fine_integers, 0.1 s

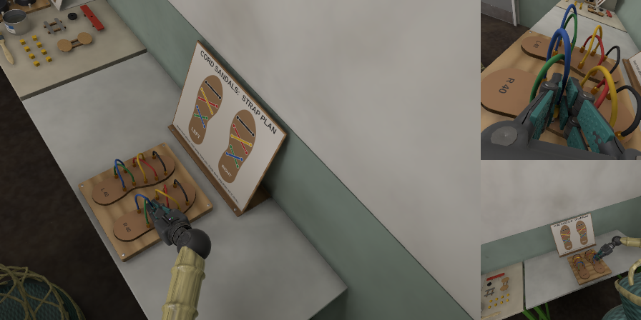R 645 -141 76, -8 86 -50, 100 10 0, 9. Base. Camera 456 -715 1206, 37 43 -82, 83 -55 8
64465,-14068,7619,-14910,-16451,-8626,893,0,0,0

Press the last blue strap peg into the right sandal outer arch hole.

64482,-14121,7392,-14928,-16460,-8607,42,0,0,-3
